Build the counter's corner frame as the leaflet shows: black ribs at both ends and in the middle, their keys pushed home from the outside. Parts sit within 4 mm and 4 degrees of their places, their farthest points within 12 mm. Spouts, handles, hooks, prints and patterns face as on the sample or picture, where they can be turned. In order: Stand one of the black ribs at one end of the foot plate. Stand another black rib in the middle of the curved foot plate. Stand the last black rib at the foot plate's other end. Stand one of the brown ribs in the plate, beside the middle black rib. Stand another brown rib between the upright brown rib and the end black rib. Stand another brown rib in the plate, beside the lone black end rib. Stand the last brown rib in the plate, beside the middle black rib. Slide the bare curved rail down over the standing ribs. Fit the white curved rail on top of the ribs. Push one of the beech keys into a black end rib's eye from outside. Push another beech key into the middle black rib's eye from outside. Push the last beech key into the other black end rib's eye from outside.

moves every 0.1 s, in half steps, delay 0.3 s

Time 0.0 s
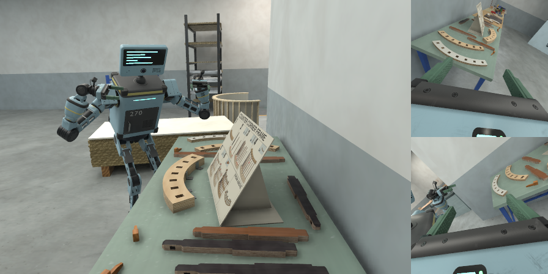C516 R367544655599513510504537407110e275603656 L486547726510530405401492487110e489603804

hold
L500498500
R500502500 L500494500e499490512
L500488500e498482519
Re503502512 L499484502e498478519
Re504502515 L499480502e498474516
R501502498e506500519 L500474500e498470516
Re505500524 L500470500e498466513
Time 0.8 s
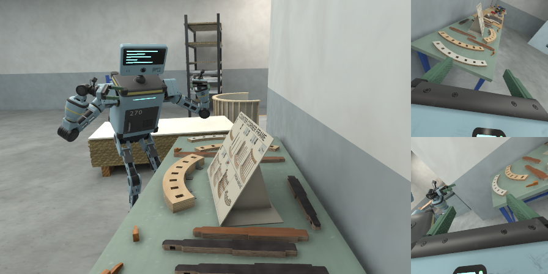C516 R367544655599513510504537407110e275603657 L486546726510530405401493487110e489601806

R500504500e506500529 L500466500e498464513
Re506498532 L500464500498500499500e495460514
Re506496535 L500460500e495458514
Re507494538 L499458502e496454512
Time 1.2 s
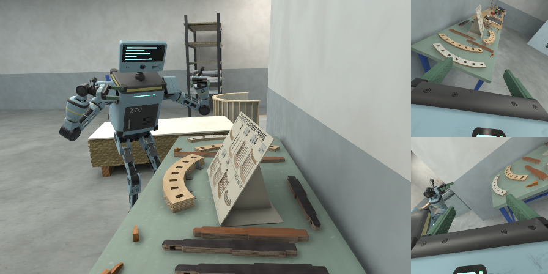C516 R367544655599513510504537407110e276603663 L485539726510530405401492487110e489592810

Re504490541 L499458502e496452512
R501504498e505488544 L500456500e496450512
R500504500502500501500e505486544 L500456500e494452511
Re505484544 L499458502e493452512
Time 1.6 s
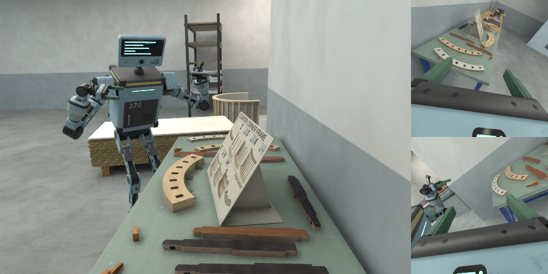C516 R367544655599513510504537407110e278602671 L485530726511529405401493487110e488581813

Re505480544 L499458502e492454511
Re505478544 L500460500e489456512
Re505476544 L500464500e486460512
Re503474542 L500470500e483464512
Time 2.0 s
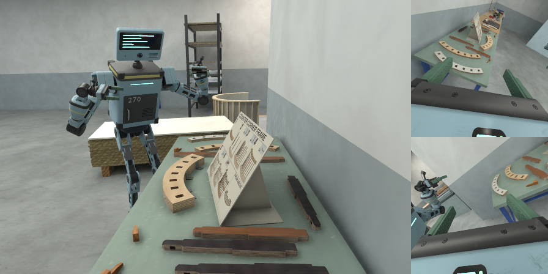C516 R367544655599513510504537407110e279600679 L485521726511529405401493487110e487573815

R500500500e502474537 L500472500e483466512
Re502480527 L501478498e488470513
R500500500e503484520 L501484498e493474512
Re500488513 L501488498e496478512
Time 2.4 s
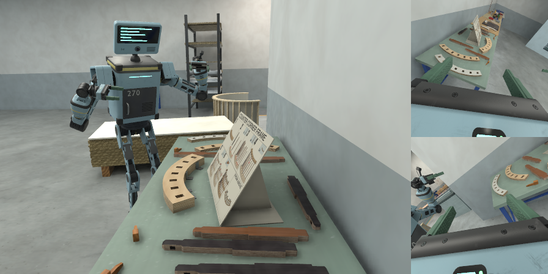C516 R367544655599513510504537407110e280593690 L485512727511529405401493487110e484562818

L501490498e497480510
R500498500 L501498498502500501500e500488510
L500500500e501492506
L500500500
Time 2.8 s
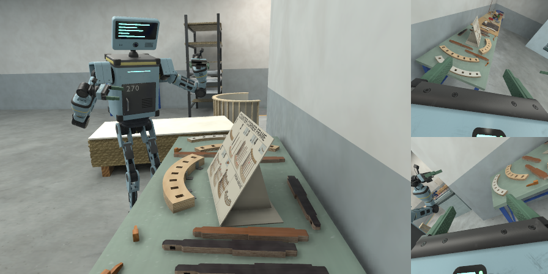C516 R367544655599513510504537407110e280591694 L485508726511529405401493487110e482557821

hold
hold
hold
B501499501
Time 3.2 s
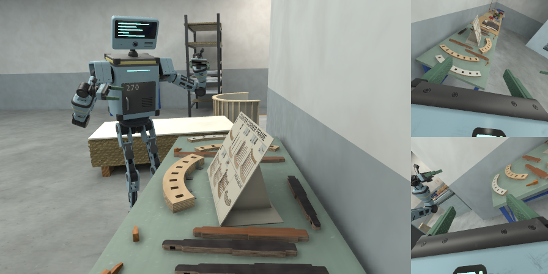C516 R367544655599513510504538407110e280590694 L486509726510530405401492487110e482557821

B502497502
B503495503
R498500499 B504493504
B505491504
B505490505
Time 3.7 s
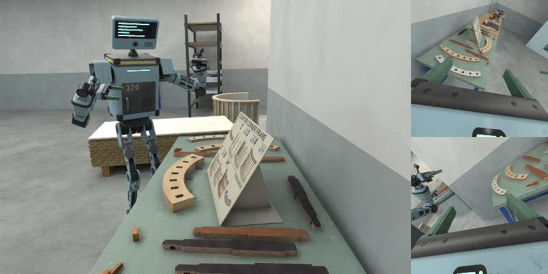C516 R368544654599513510504537407110e280590692 L486509726511530405401492486110e482556821

B506489507
B507487508
B509485508
B510484509
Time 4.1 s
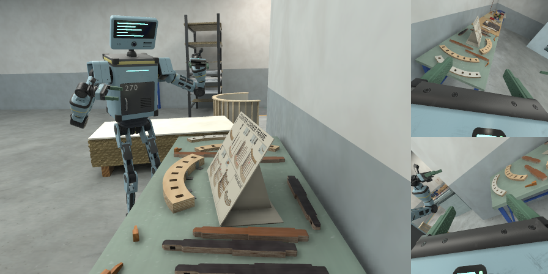C516 R367544651599513511505537407110e279590688 L484509723512530405401492485110e479556819

B510483510
B511481511
B512480512
B513478512
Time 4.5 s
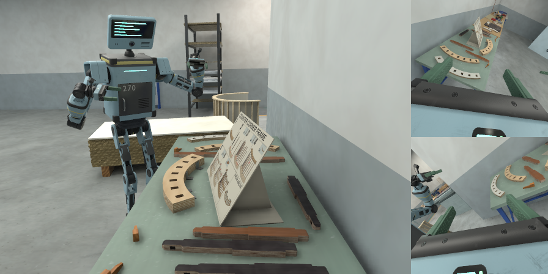C516 R367544645598513514508537408110e278590680 L482509720514530406402492483110e475556815

B513477513
B514475514
B515474515
B516473516
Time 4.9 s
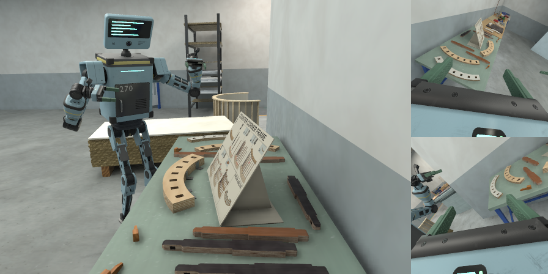C516 R367544634598513518512537408110e277590664 L479509714518530406403492479110e467556808

B517472516
B518471517
B518469517
B518468518
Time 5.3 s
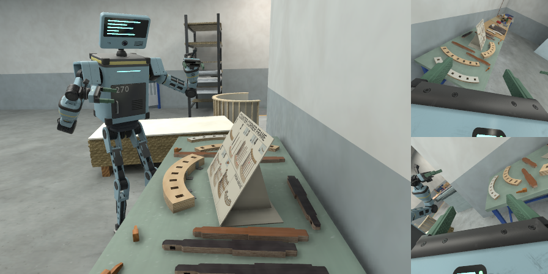C516 R368544623597513522516537409110e277590647 L476509708523530407404492474110e460556801

B519468519
B520467520
B520466520
B521465520
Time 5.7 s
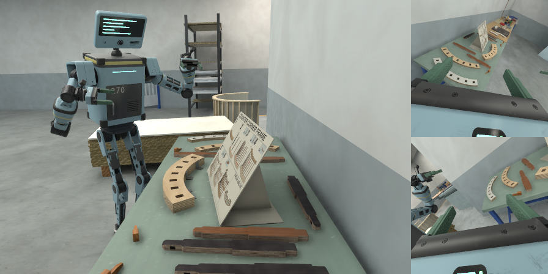C516 R370544609595513527521537410110e277590628 L473509700528530409405492469110e451556792

B522464520
B522463521
B522463521
B522462521
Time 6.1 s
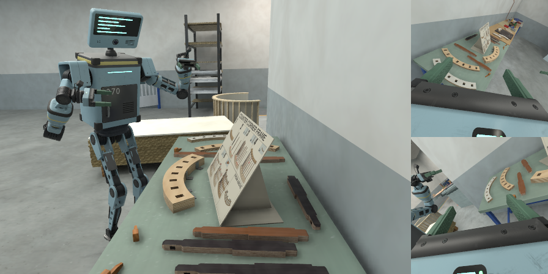C516 R373544593593513533526537411110e279590607 L470508691533530410407492463110e443556781

B522462522
B523462523
B523461523
B523460522
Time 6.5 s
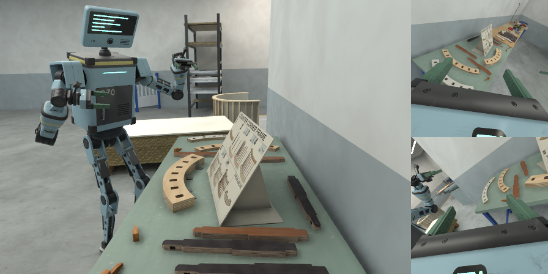C516 R376544577591513539532537413110e282590584 L467509680539530413410492457110e434556769

B524460522
B524460523
B524460523
B524460523
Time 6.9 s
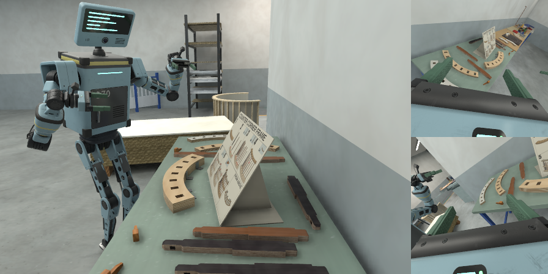C516 R382544560588513546538537415110e287590560 L465509670545530416413492451110e426556755

B524461523
B524460523
B524460523
B523461523
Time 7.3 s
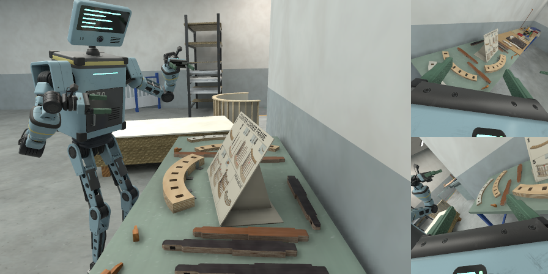C516 R388544545585513551543537418110e292590543 L464508660550530419416492446110e420556744

B523461523
B523461522
B523462522
B523462522
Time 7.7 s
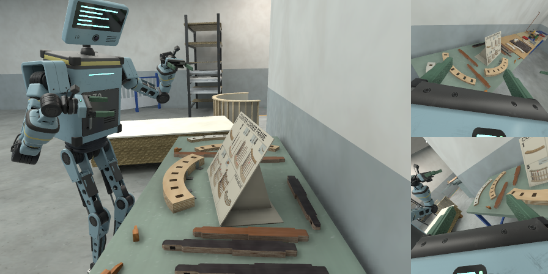C516 R395544529581513557549537421110e300590520 L463508648556530423420493440110e414556730

B522463522
B522463521
B521464520
B521465520
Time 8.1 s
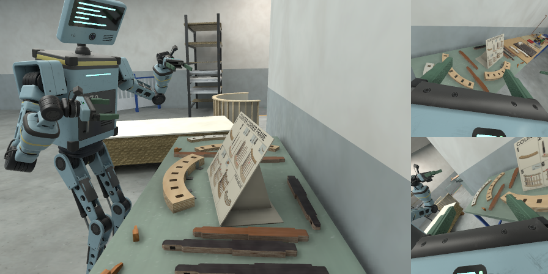C516 R405544512577513563555537425110e312590493 L464509636562530427425492434110e407556712

B521466520
B520466520
B519467519
B519468518
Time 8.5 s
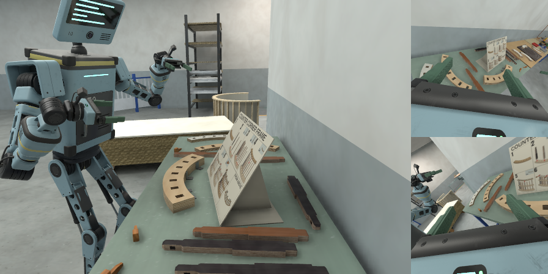C516 R414544498572513568560537429110e323590474 L465508626566530431430492429110e404556698

B518469517
B517471517
B517472517
B516472516
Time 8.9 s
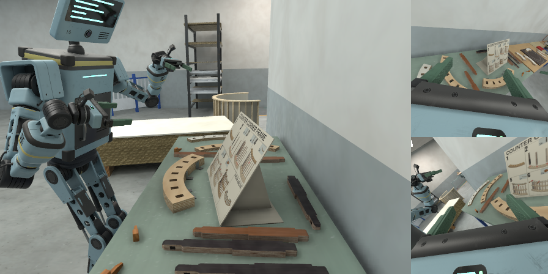C516 R423544486568513572564537433110e333590457 L466508617570530435434493425110e401556686

B515473515
B515475514
B514477513
B513478513
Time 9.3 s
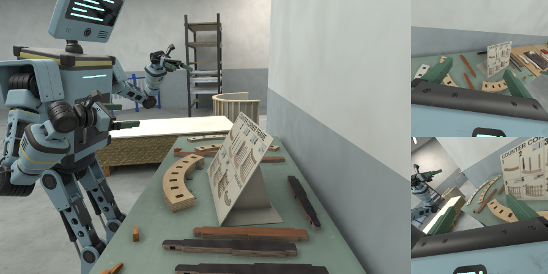C516 R431544477565513575567537436110e342590443 L468509610573530439438492422110e399556675

B512479512
B511481511
B510482510
B510483509
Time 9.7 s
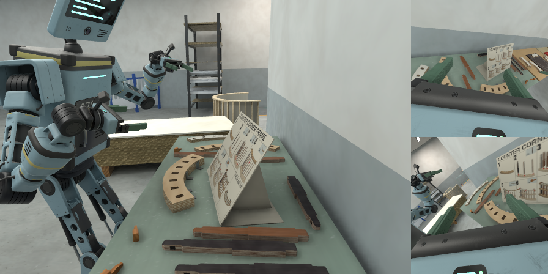C516 R438544469561513578570537439110e351590432 L469509603576530442441492420110e398556666

B509485509
B508487508
B507488507
B506490506
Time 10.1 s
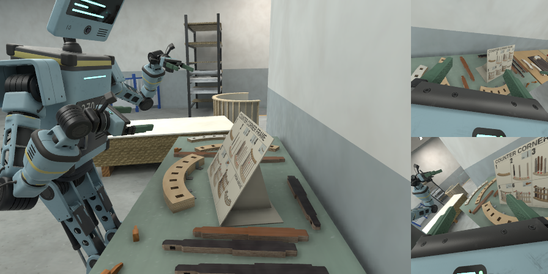C516 R444544463559513580571537441110e357590424 L471508598577530444443492418110e398556660

B505492505
B504493504
B503494503
B502496502
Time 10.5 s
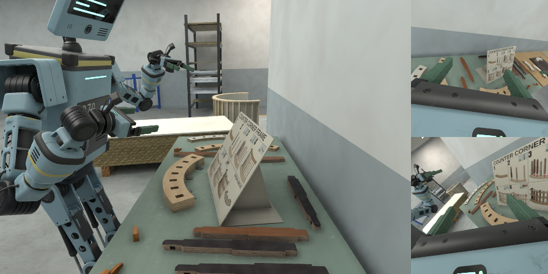C516 R447544460558513581573537442110e361590420 L472508596578530446445492417110e397556656

hold
hold
hold
R506508492498502503500
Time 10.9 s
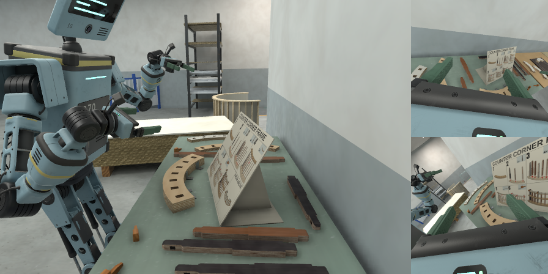C516 R449544458557513581573537443110e363590417 L472508594579530446446493416110e397556654

R516518482494506505460
R530532467490510510460
R539546454485514516460
R548558443480520520460
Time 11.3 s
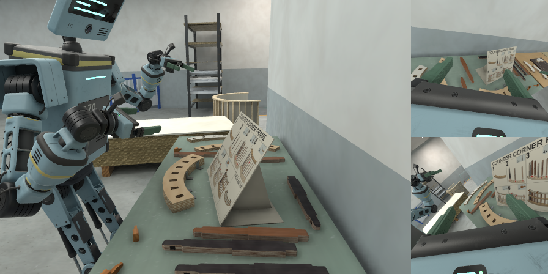C516 R450545457558515580572538441110e363590416 L472508595579530446446492416110e397556654

R554564435477522520469
R556568432477524520500
R556566432477524520500e520482480
R556566432477524520500
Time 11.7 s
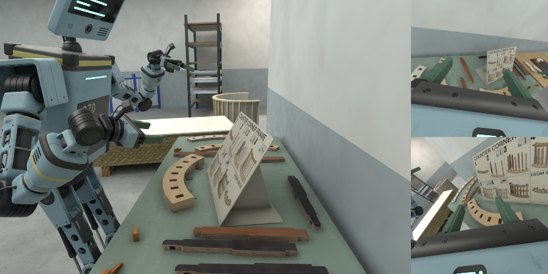C516 R459556447564532570559538429053e364585410 L472508594579530446446492416110e397556654

R554564431477524520500
R554566431477526520500
R554564431478526519500
R552564431478526519500
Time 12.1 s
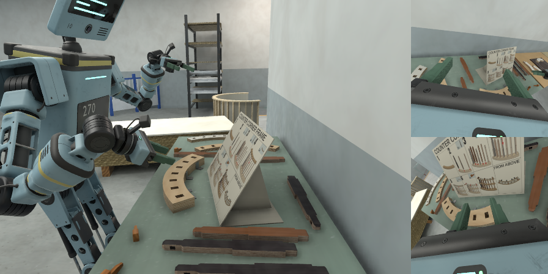C516 R472571432568553551540532414043e370581405 L472508594579530446446492416110e397556654

R553564430477526518500
R553562430477526518500e548490509
R550562433477526518500e554492515
R546556439479524514500
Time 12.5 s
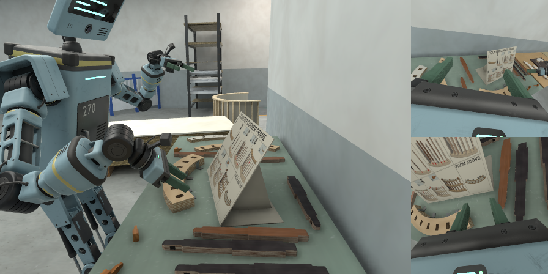C516 R484585416566570527518521404043e378577403 L472509594579530446446492416110e397556654

R538548449483520512500
R528534463487514510500
R518520479491510506500
R509510492
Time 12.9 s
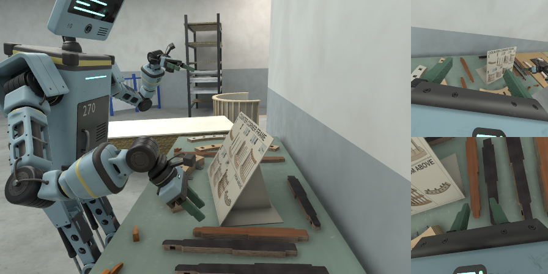C516 R495598402560580504499505400043e389575406 L472509594579530446446492416110e397556654

hold
hold
R504508501
R510518500
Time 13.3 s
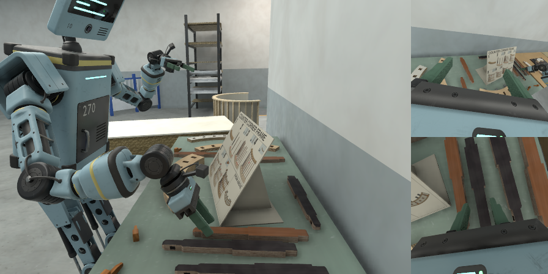C516 R498602398557582496493500400043e392574407 L472509594579530446446492416110e397556654

R514530501
R518538499
R520540500
R520536500
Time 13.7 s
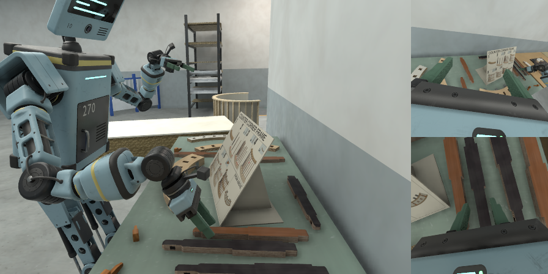C516 R500605398557582496493500400043e393574409 L472508594579530446446492416110e397556654

R518530499
R516526499
R513518500
R508510499500502500460
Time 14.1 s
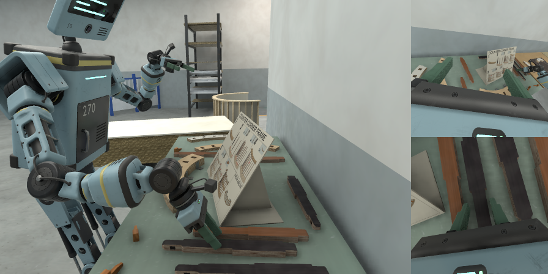C516 R504613397557582496493500400043e397575412 L472509594579530446446492416110e397556654

R503506500500502500460
R500502500500500500460
R500502500
R500500500 L500500497500500500460
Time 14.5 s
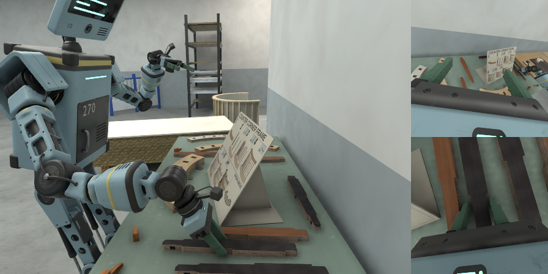C516 R506616397557582495492500400034e399574413 L472508594579530446446492416110e397556654

R498494499 L500504487502502504460
R497484500 L496508475505506506460
R496464499 L492512451507510510469
R490448497498496499500e492496487 L487518430510512517500
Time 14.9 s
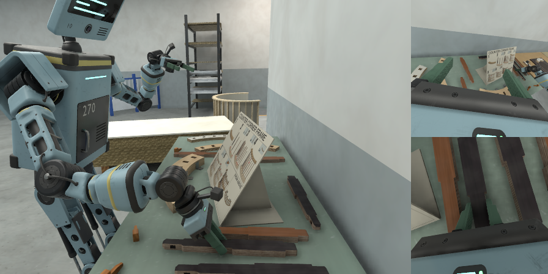C516 R506616397557582495492500400029e399574413 L472509594579530446446492416094e398555654

R484432491493488500500 L484524415513516522500
R479424482490480500500 L481528406515518524500
R474414471484468501500 L480526403515520524500
R471410466480460500500 L480526403516520525500
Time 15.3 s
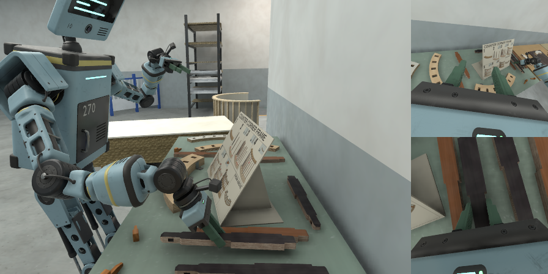C516 R505608397557582496495499400029e397573410 L470512582571542443440492420056e405546655

R469406462478456499500 L482524411515518524500
R468406463477454498500e481454456 L483520422513516520500
R467408468477454498500e483456462 L488514446508510513500
R468414479477454498500 L491510468504506508500
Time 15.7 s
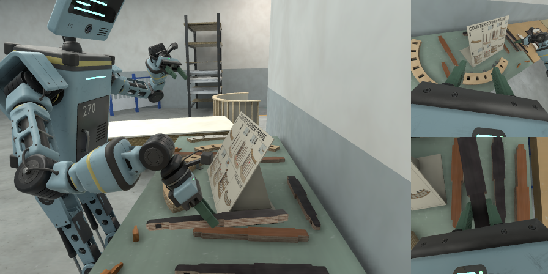C516 R499589390558582499520485403029e393563399 L466518560552560440431488428056e425541643

R469426504475454496500 L495506486502504504500
R471444536474452495500 L500500497
R472462567474450495500
R474472585472448494500
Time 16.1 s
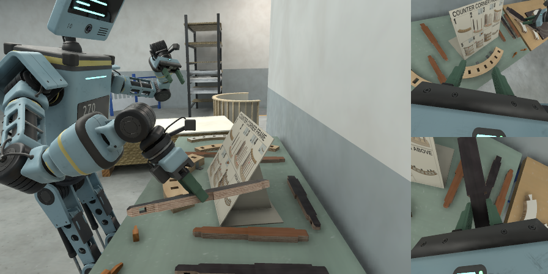C516 R492569385558581505551468420029e389554391 L464521550542568440427486433056e431539635

R475476594473448492500e488502496
R475476596473450492500
R474478598473450492500
R474478598473448490500 L500500500
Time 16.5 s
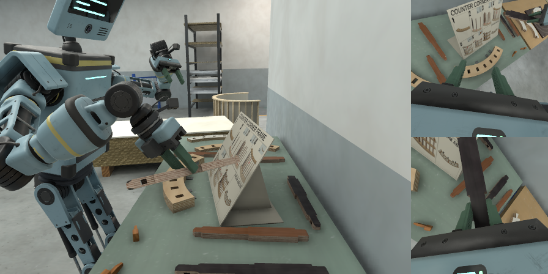C516 R485561400559580511575451454029e384553388 L464521550542568440427486433056e432539635

R474478598474448488500
R474476598474450488500
R474476598473450490500e526502512
R474476598472450487500e534504515
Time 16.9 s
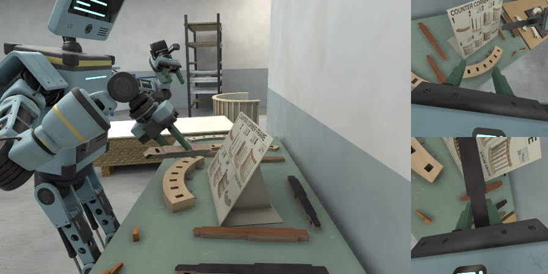C516 R479557421559579517580441497029e385552388 L464521550542568440427486433056e432539635

R474476598474450485500
R474480598474450485500
R475474596472450484500
R474476598472450484500
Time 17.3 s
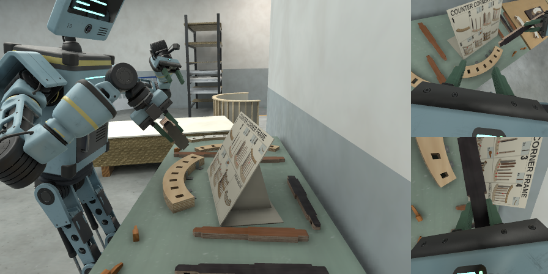C516 R473551443559577523567437539029e392552391 L464521550542568440427486433056e432539635

R474476598475452484500
R472478597473452482500
R472478597472452481500
R474478598474452481500e564490555
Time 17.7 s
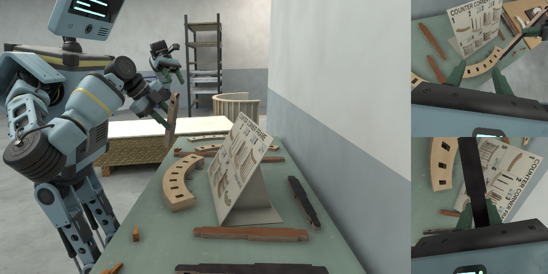C516 R468547462559576528542442570029e400550395 L464521550542568440427486433056e432539635

R477482598474454481500
R482490597476454479500
R492506597477458480500
R502520597479462482500
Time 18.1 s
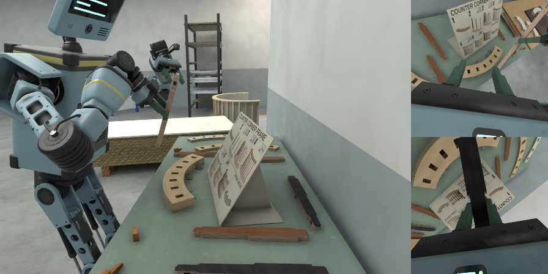C516 R461542483558574534504456590029e414548405 L464521550542568440427486433056e432539635

R511534598479464482500
R517544598480466483500e529514564
R521546596480466483500e525516564
R519546594482466481500
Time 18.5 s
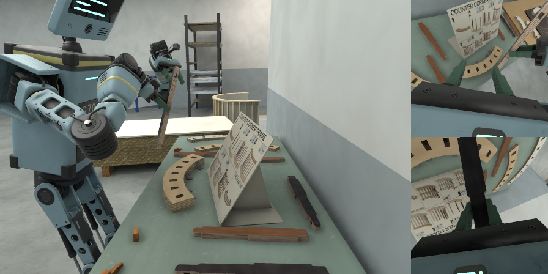C516 R459543505558572539469475592029e425546419 L464521550542568440427486433056e432539635

R518544589483470482500
R516540579486474485500
R511528556490482490500
R508516533495488494500
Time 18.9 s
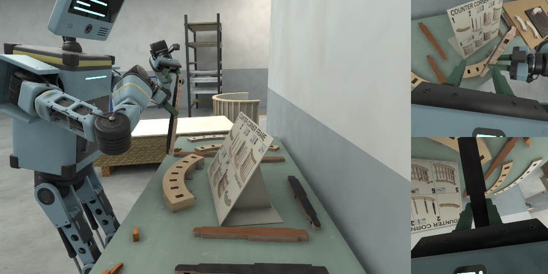C516 R464554529557570544441498581029e432548436 L464521550542568440427486433056e432539635

R505506514498494496500
R503502502
hold
R500500500
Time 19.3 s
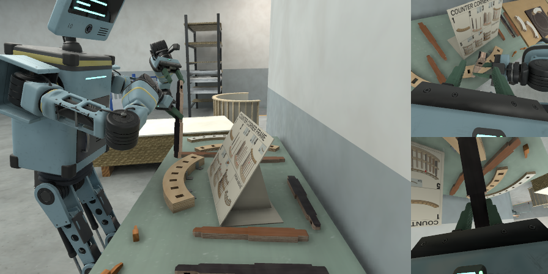C516 R465560540556569546432507573029e434547442 L464521550542568440427486433056e432539635

L500502500
L504506495
L508512489
L514522481
